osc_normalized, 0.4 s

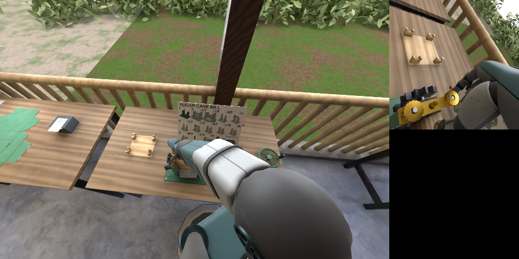R 30 523 975, 0 -4 -100, -3 100 -4, 35, tips 15 13 124, 15 82 126, 7 44 74. Base. Head 60 57. Camera -25 234 1628, 27 47 -84, 86 -50 0

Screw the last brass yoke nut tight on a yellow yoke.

[0.021, -0.042, 0.003, -0.024, 0.003, -0.013, 0.30, 0.000, 0.000, 0.000, 0.004, -0.011, 0.000, 0.000, 0.000, 0.000, 0.000, 0.000, 0.000, 0.000, 0.000]
